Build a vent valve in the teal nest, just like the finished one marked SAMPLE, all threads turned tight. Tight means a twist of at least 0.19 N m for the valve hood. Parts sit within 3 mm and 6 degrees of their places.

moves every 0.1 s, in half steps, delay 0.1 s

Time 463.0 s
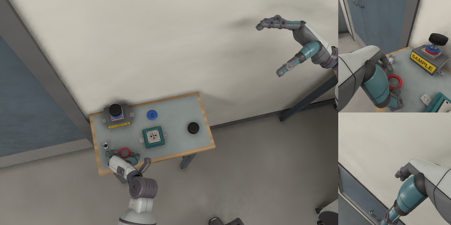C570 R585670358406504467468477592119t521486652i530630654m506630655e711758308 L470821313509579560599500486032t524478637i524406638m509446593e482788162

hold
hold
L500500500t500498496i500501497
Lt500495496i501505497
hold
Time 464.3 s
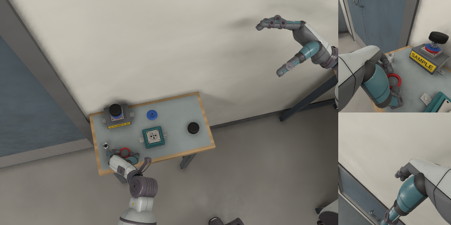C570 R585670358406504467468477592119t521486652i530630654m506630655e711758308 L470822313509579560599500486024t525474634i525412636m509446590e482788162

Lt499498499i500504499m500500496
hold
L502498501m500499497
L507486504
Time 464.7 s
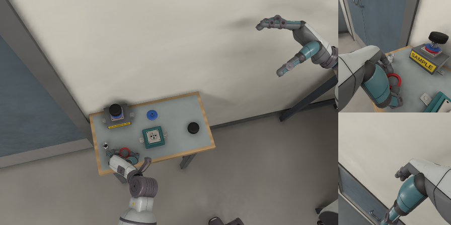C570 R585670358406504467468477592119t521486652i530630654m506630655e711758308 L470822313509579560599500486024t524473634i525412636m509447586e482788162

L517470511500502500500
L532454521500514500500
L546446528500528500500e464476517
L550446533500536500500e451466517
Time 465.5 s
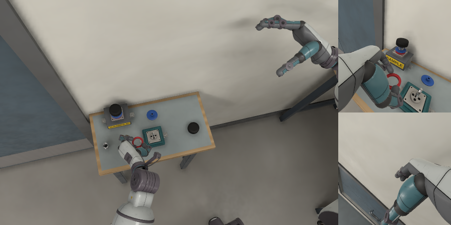C570 R585670358406504467467477592119t521486652i530630654m506630655e711758308 L487805323528579554588500453024t524473634i525412636m509445584e472781168

L559464538500538500500t500496499i501507498e464468540
L558476537501528498500m500500497e478482543
L550490530501516498500m500499497e499502538
L534514518499508497500t500497498i501506498
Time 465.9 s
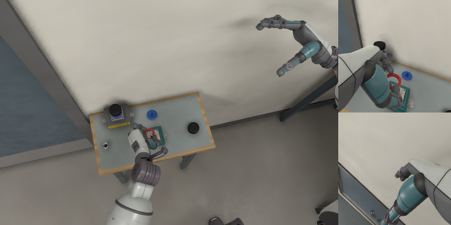C570 R585670358406504468468477592119t521486652i530630654m506630655e711758308 L500799330540579546576500435024t524473634i525412636m509445581e466776177

L513524509t500498499i501504499m500499500
L504534502m500501503
L500540500m500501504
L500540500m500501504
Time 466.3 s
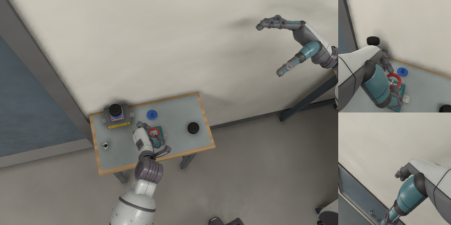C570 R585670358406504467467477592119t521486652i530630654m506630655e711758308 L503805332541579545574499433025t524473634i525412636m509445581e468779179

L500538500502500501500
L500532500
L501522498
L501512498
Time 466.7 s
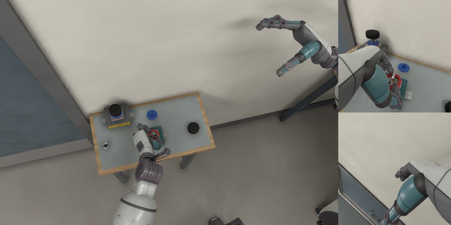C570 R585670358406504468468477592119t521486652i530630654m506630655e711758308 L503812332541579546574500433024t524473634i525412636m509445584e471781177

hold
hold
hold
L499500502499500502500
L499500502495500504500
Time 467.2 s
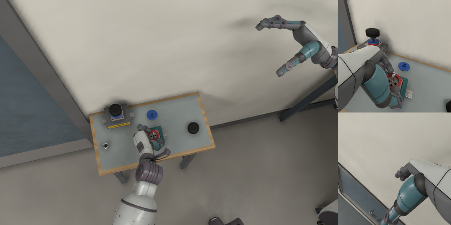C570 R585670358406504467468477592119t521486652i530630654m506630655e711758308 L503813332541579546574500433024t524473634i525412636m509445584e472782177

L499504502495500506500
L500508500
L500512500
L500512500e498498499
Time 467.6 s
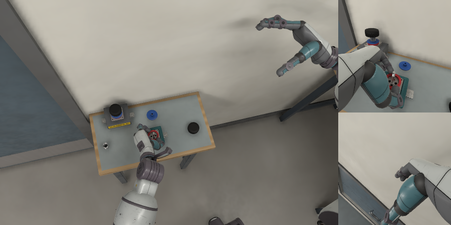C570 R585670358406504467468477592119t521486652i530630654m506630655e711758308 L503814332539581544574501433024t524473634i525412636m509445584e472782179

L500510500
L500506500
L501506498
L500502500
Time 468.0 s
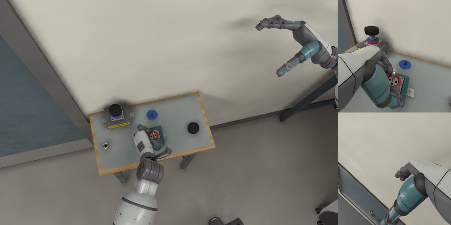C570 R585670358406504467467477592119t521486652i530630654m506630655e711758308 L503816332539581544574501433024t524473634i525412636m509445584e472782178

hold
hold
L500498500t500499499i500502499
L500496500t499500500i500501500
L500496500t500501500i500499500
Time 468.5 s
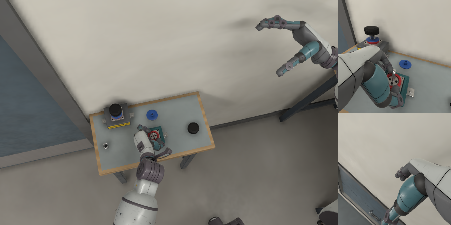C570 R585670358406504467467477592119t521486652i530630654m506630655e711758308 L503816332539581544574501433024t524473634i525412636m509445584e472782178

hold
Lt500502500i500498500
Lt500505503i499495501m500500504
Lt500503501m500500506
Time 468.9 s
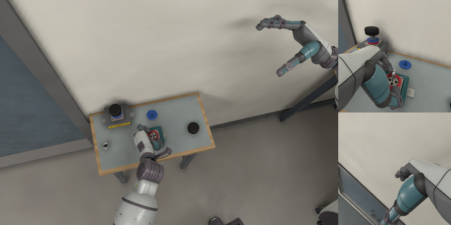C570 R585670358406504467468477592119t521486652i530630654m506630655e711758308 L503816332539581544574501433027t524475634i525411636m509445584e472782178

Lm500500507
L500498500t500497498i500501499m500500505
L500490500t500494498i500504498
L500480500499498502500
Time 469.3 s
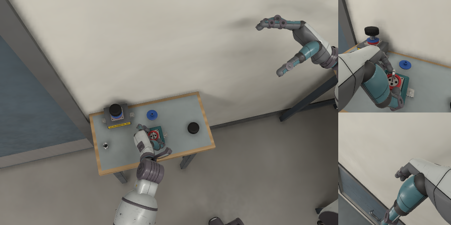C570 R585670358406504467467477592119t521486652i530630654m506630655e711758308 L503815332539581544574501433029t524476634i525408636m509446592e472782178

L501464503496494503500t500497499i500503499
L500448504494490503500t500498500i501505500
L499438511490486506500t500497500e498498544
L497442514489482508500t500497500i500504500e502500557
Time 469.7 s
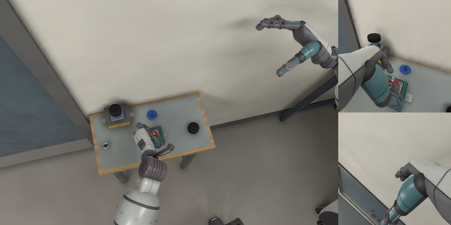C570 R585670358406504467467477592119t521486652i530630654m506630655e711758308 L502805333533584543579500438021t524471633i525414635m509446593e471782184

L494462524489484508500t500497500i500502500
L493488530490486506500t500501500
L490510540490486506500t500499499i500503499m500500497
L489526544490486506500t500499500i500501500m500500501
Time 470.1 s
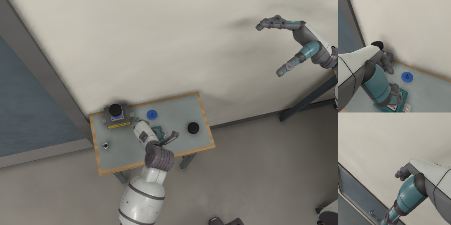C570 R585670358406504467467477592119t521486652i530630654m506630655e711758308 L500801339525588540585500447018t524470633i526416635m509446592e474783196

L490524537494490503500t500499500i500501500m500500501
L493514526498494504500t500497499i500502499m500500498
L496506512t500499500i500499500m500500501
Lm500500501
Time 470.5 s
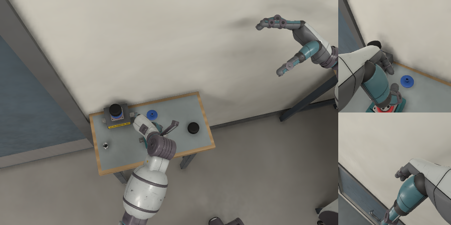C570 R585670359406504468468477592119t521486652i530630654m506630655e711758308 L498805345521590539588500452015t524467633i526418634m509446591e477785202

L500500500500500500500
hold
L498502504
L498508512e498496508
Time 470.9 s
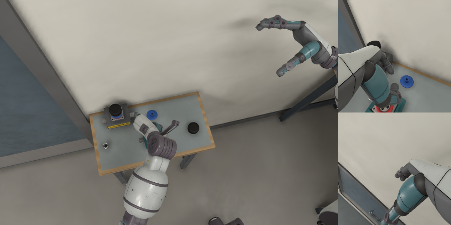C570 R585670358406504468468477592119t521486652i530630654m506630655e711758308 L498805345521590539588500452016t524467633i526416635m509446593e478785203

L498516526
L498530542
L502546553
L506550546
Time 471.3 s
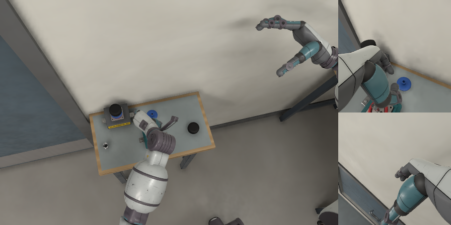C570 R585670358406504468468477592119t521486652i530630654m506630655e711758307 L498811353521590538587500452016t524467633i526416635m509446593e480785209

L508546533500500500500
L509538522e512506515
L506532514t500498500i500501500
L504524509t500499500
